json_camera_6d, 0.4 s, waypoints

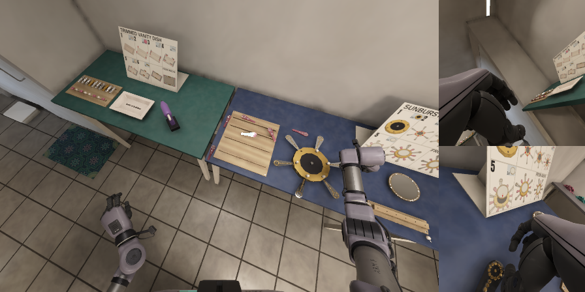R 700 95 766, -1 38 93, 100 -3 2, 11, tips 16 28 108, 22 64 110, 5 44 74, -11 40 66, -27 37 60. L -400 224 604, -44 -31 84, 37 79 49, 34, tips 15 -22 125, 23 -72 125, 5 -72 125, -11 -40 66, -27 -38 59. Base. Head 0 66. Camera 786, 0 -41 -91
{"right": {"position": [0.700, 0.095, 0.766], "rotation": [-0.038, -0.926, 0.375, 0.999, -0.032, 0.024], "gripper": 0.011, "thumb": [0.016, 0.028, 0.108], "index": [0.022, 0.064, 0.110], "middle": [0.005, 0.044, 0.074], "ring": [-0.011, 0.040, 0.066], "little": [-0.027, 0.037, 0.060]}, "left": {"position": [-0.400, 0.224, 0.604], "rotation": [0.819, -0.523, 0.237, 0.367, 0.793, 0.486], "gripper": 0.034, "thumb": [0.015, -0.022, 0.125], "index": [0.023, -0.072, 0.125], "middle": [0.005, -0.072, 0.125], "ring": [-0.011, -0.040, 0.066], "little": [-0.027, -0.038, 0.059]}, "base": [0.000, 0.000, 0.000], "head": [0.001, 1.150]}

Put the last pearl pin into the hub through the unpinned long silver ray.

{"right": {"position": [0.702, 0.095, 0.765], "rotation": [-0.039, -0.926, 0.375, 0.999, -0.033, 0.023], "gripper": 0.011, "thumb": [0.015, 0.028, 0.108], "index": [0.022, 0.064, 0.110], "middle": [0.005, 0.044, 0.074], "ring": [-0.011, 0.040, 0.066], "little": [-0.027, 0.037, 0.060]}, "left": {"position": [-0.398, 0.225, 0.604], "rotation": [0.819, -0.524, 0.236, 0.368, 0.794, 0.485], "gripper": 0.035, "thumb": [0.015, -0.022, 0.125], "index": [0.023, -0.072, 0.125], "middle": [0.005, -0.072, 0.125], "ring": [-0.011, -0.040, 0.066], "little": [-0.027, -0.038, 0.058]}, "base": [-0.031, -0.082, -0.215], "head": [0.001, 1.150]}
